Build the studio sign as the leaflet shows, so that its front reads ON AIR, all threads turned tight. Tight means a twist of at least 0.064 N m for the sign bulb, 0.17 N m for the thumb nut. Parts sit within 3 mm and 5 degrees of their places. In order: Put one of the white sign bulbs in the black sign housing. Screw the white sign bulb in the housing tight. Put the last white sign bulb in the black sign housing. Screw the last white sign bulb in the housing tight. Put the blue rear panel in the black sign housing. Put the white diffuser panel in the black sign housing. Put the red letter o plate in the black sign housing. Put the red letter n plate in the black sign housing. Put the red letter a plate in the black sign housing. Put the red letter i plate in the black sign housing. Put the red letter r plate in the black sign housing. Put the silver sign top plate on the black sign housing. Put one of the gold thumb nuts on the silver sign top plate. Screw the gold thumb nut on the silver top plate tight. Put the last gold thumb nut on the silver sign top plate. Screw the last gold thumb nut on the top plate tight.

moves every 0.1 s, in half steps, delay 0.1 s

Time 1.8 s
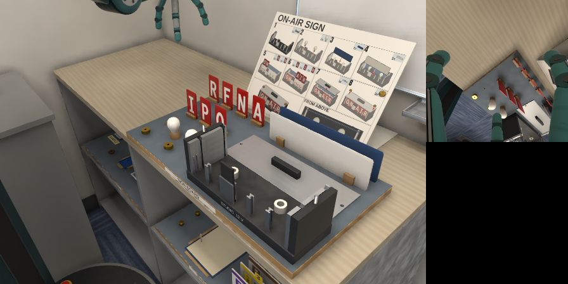C535 R472576516503600501585498448148t500416653i573542653m427542653e445538458

hold
R497502497505500497500t500506500i495497500m505497500
R492508491511502491500t500512500i490494500m510494500
R485512474519506487500t500511500i490494500m510494500
R478512453527506484500t500509500i491495500m509495500
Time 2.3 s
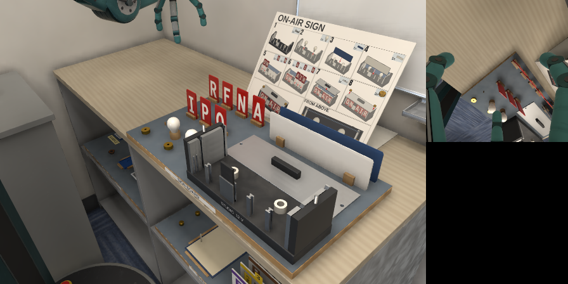C535 R470578514509599509584497446131t500426653i564537653m436537653e441546453

R475512429530508480500t500506500i491495500m509495500
R475512410530510480500t500505500i491495500m509495500
R477510398525510483500t500505500i491495500m509495500
R480508394520510485500t500507500i491495500m509495500
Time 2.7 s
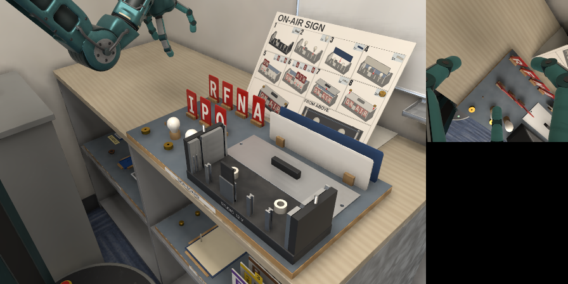C535 R465580496524593528580498440110t500434653i554531653m446531653e428565432

R484508396515512486500t500508500i490495500m509495500
R488512397512512489500t500508500i490494500m510494500
R490514396509512490500t500508500i490494500m510494500
R490516396507514492500t500508500i491495500m510494500
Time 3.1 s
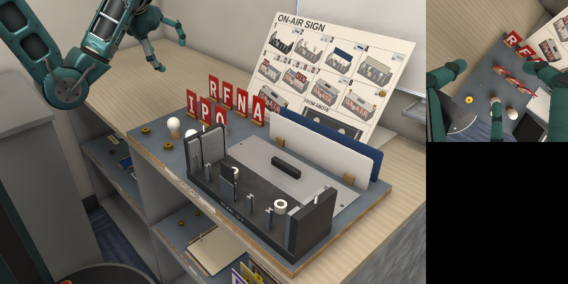C535 R463582476533588535575498434090t500442653i544525653m456525653e418572417

R488518397504516493500t500508500i496497500m504497500
R485522398502516494500t500508500i496498500m504498500
R483526406501516496500t500507500i499499500m501499500
R480528413501516496500t500506499i490494498m510494498
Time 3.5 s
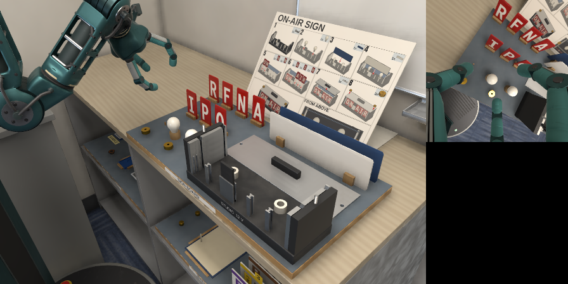C535 R459587452542584534566497425072t500453653i537521653m463521653e395576402

R482524429502514494500t500502500i499499500m501499500
R487518451500510494500t500502499i498499499m502499499
R492512474498506493500t500503500i504502500m496502500
R497506491499502497500
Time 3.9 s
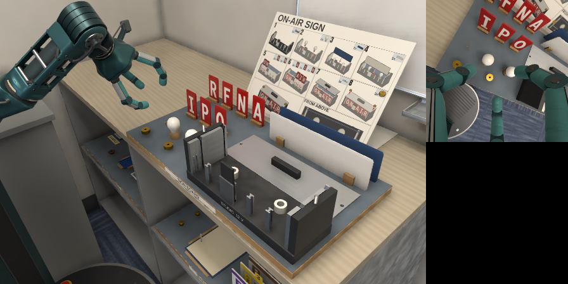C535 R456590441547582532560496420064t500456652i534519652m467519652e383574401

hold
hold
hold
R500494500
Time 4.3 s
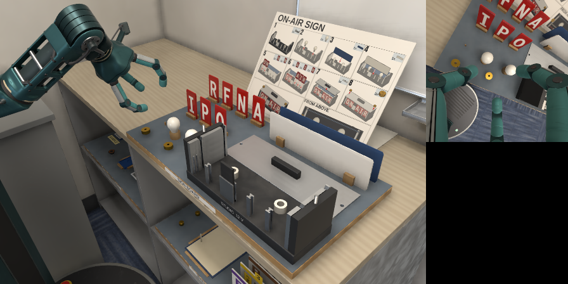C535 R456591440548582531560495420066t500459652i536521652m464521652e381574401

R500480500e500482500
R500466500e498462499
R500456500e498454499
R500454500e500458500
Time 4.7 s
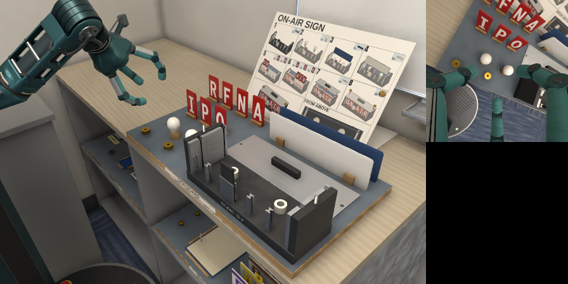C535 R456584440548582531560495420066t500459652i536521652m464521652e381567401

R500458500e500458500
R500472500e496464499
hold
hold
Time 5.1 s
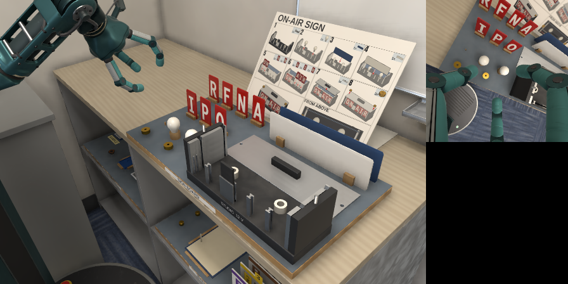C535 R456578440548582531560495420066t500459652i536521652m464521652e381560401

hold
hold
hold
B500500503
B500500509
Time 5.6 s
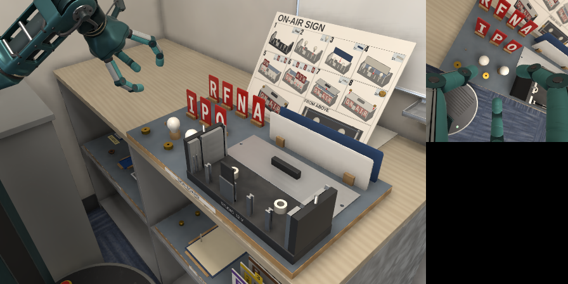C535 R456578440548582531560495420066t500459652i536521652m464521652e381561401

B500500519
B500500528
B500500536
B500500544
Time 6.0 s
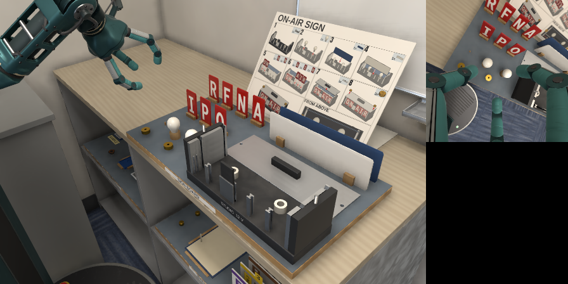C535 R453578445546582534565495424066t500459652i536521652m464521652e380561401

B500500551
R499500502 B500500558
B500500563
B500500569
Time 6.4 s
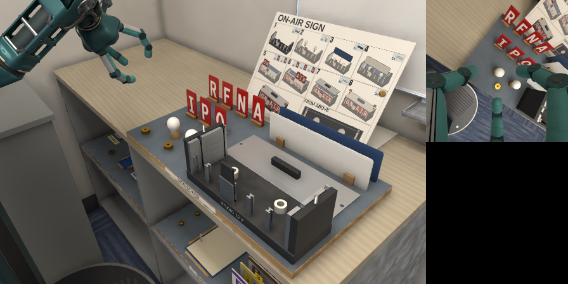C535 R445578456540582541576495435066t500459652i536521652m464521652e380561401

B500500573
B500500577
B500500579
B500500582
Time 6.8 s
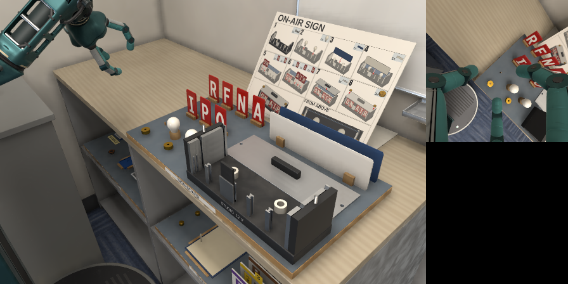C535 R430578469530582549589495454066t500459652i536521652m464521652e379561401

B500500583
B500500583
B500500581
B500500580
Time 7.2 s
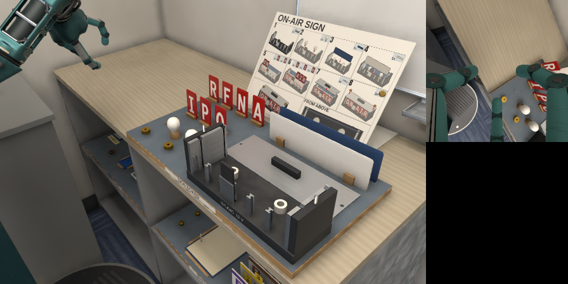C535 R411578479517582555597495477066t500459652i536521652m464521652e379561401

B500500577
B500500573
B500500568
B500500563
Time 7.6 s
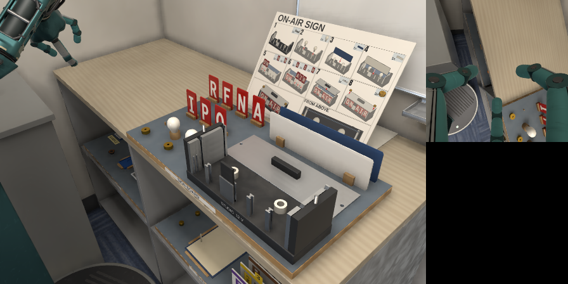C535 R392578484504582557600495500066t500459652i536521652m464521652e378561401

B500500557
B500500550
B500500542
B500500534
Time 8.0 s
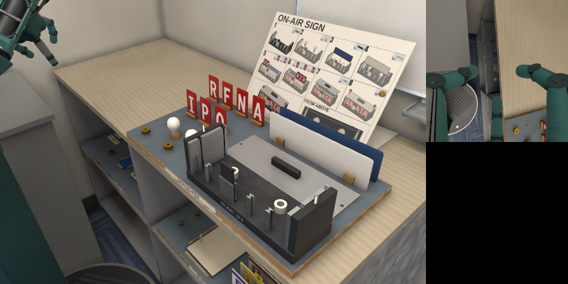C535 R377578485494582557598495517066t500459652i536521652m464521652e378561400

B500500526
R502498500 B500500518
B500500509
R502500500 B495500502
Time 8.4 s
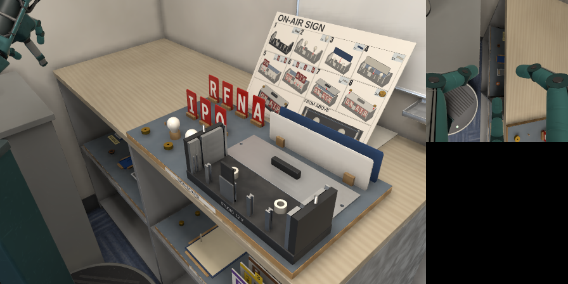C535 R371578485490582556597495524066t500459652i536521652m464521652e378561401

B483500499
B467500499
B454500500
B447500500
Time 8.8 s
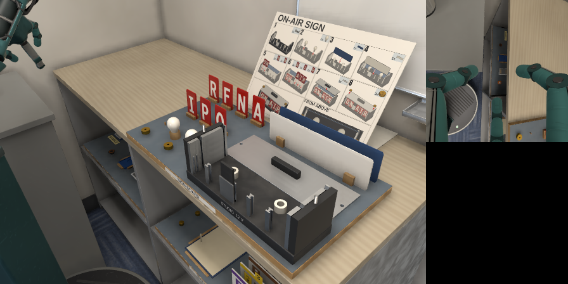C535 R370578477490582556597496524066t500459652i536521652m464521652e376561388

B447500500
B454500500
B467500500
B482500500
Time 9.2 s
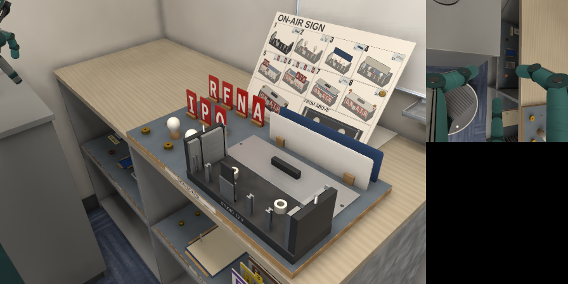C535 R367577452490582557597495524066t500459652i536521652m464521652e373561368

B495500498
B501500491
B502500481
B501500471
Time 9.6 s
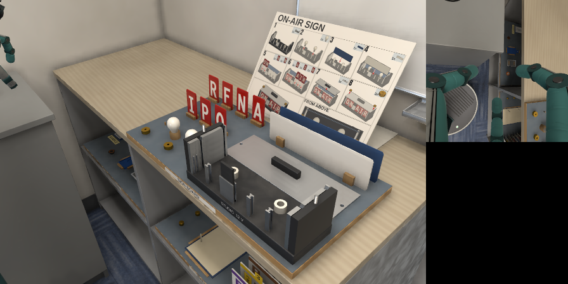C535 R368578452491582556597495522066t500459652i536521652m464521652e372561368

B500500463
B499500455
R502500500 B499500447
B500500440
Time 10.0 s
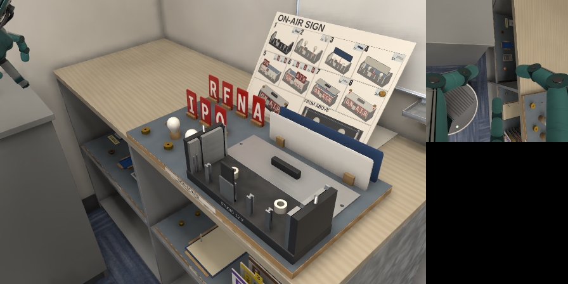C535 R378578451498582557599495510066t500459652i536521652m464521652e373561368

B500500434
B500500429
B500500425
B500500421
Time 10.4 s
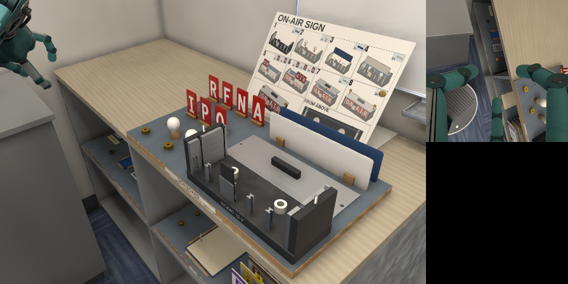C535 R396578449510582556599495490066t500459652i536521652m464521652e373561368

B500500419
B500500418
B500500418
B500500419
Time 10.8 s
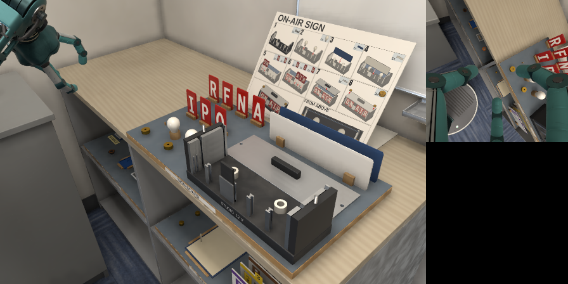C535 R416578442523582552594495466066t500459652i536521652m464521652e374561369

B500500421
B500500425
B500500429
B500500434
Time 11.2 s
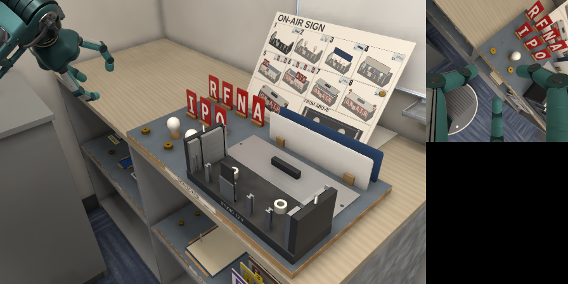C535 R432578430534582546584495445066t500459652i536521652m464521652e375561369

B500500440
B500500448
B500500456
B500500463
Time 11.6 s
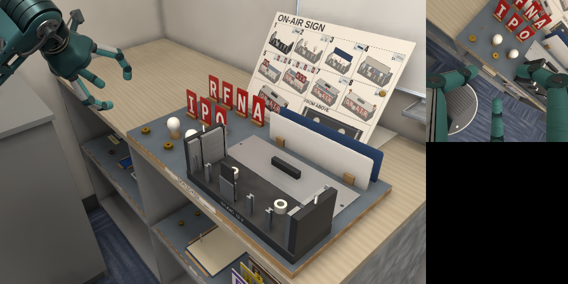C535 R443578419542582539573495432066t500459652i536521652m464521652e375561369

B500500472
B500500481
R499500502 B500500491
hold
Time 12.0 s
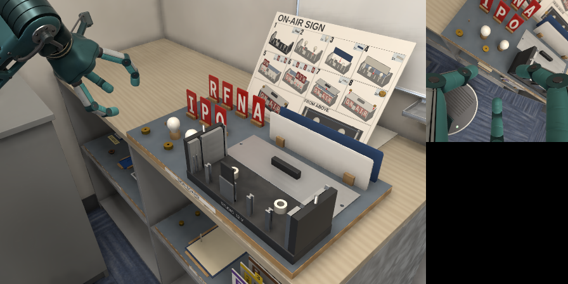C535 R447578414545582536567495426066t500459652i536521652m464521652e376561368

hold
R502500501 B500500500
R512500507496500505500
R527502518493502512500
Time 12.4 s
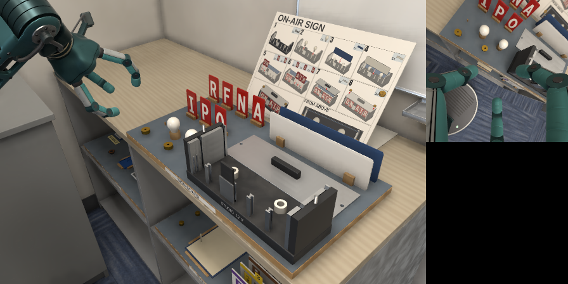C535 R447578414544583534567495426066t500459652i536521652m464521652e378561369

R545516533491504516500
R557534540490506518500
R563548545497510512500
R563554545505512504500
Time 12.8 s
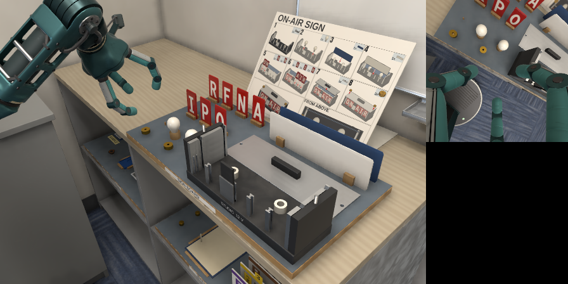C535 R457583421536589528565498424066t500459652i536521652m464521652e391563371

R561558544509514500500
R559560541506514501500
R550552535499512508500
R542542529491510516500
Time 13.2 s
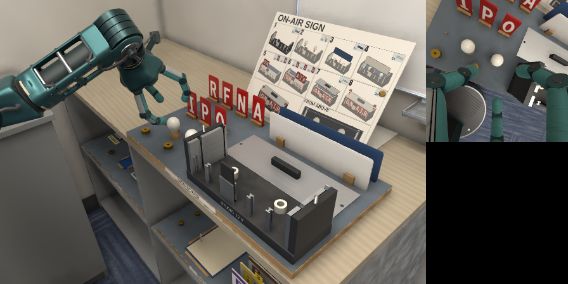C535 R471597431535590526556502417066t500459652i536521652m464521652e402562376

R535532524484506521500
R527526518480504526500
R521522516480504526500
R518520514480502526500
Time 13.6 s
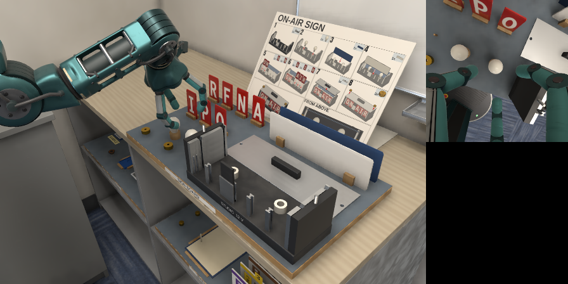C535 R477604435519597513552501415066t500459652i536521652m464521652e417559384

R515518511481502524500
R514518508482500521500
R508516506487500514500
R505510504492500509500
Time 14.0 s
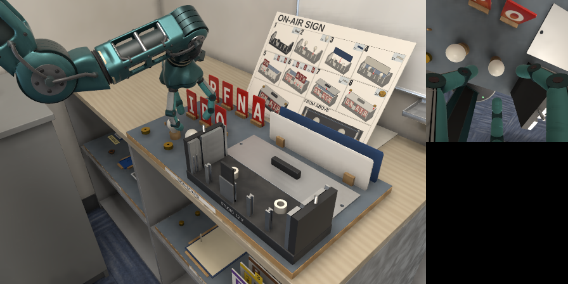C535 R479608436503600500552498414066t500459652i536521652m464521652e428553391

R502504501496500505500
hold
hold
hold
